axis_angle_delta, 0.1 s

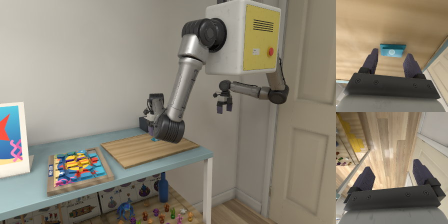R 339 -355 940, 0 0 -100, 0 -100 0, 94. L 354 213 911, 0 0 -100, -18 -98 -1, 63. Base. Camera -565 893 1287, 75 -62 -23, -64 -77 -2

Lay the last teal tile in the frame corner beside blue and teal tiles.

right position: 0.0 0.0 0.0
left position: 0.0 0.1 -0.3; rotation: -0.61 0.26 0.75 0.1
base: 0.0 0.0 0.0
